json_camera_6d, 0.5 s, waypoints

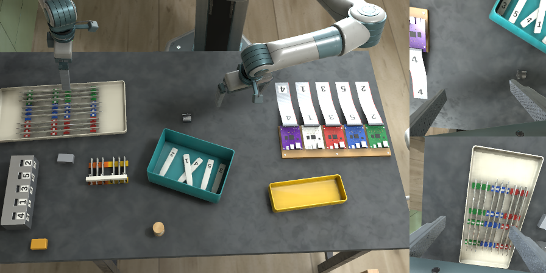R -440 -217 1391, -21 45 87, 11 89 -44, 128. L 107 -126 1382, -11 28 95, -95 27 -19, 128. Base. Camera 1349, 6 -43 -90
{"right": {"position": [-0.440, -0.217, 1.391], "rotation": [0.971, -0.005, 0.239, 0.112, 0.893, -0.436], "gripper": 0.128}, "left": {"position": [0.107, -0.126, 1.382], "rotation": [0.305, 0.923, -0.235, -0.946, 0.266, -0.187], "gripper": 0.128}, "base": [0.000, 0.000, 0.000]}

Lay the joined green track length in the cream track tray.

{"done": true}
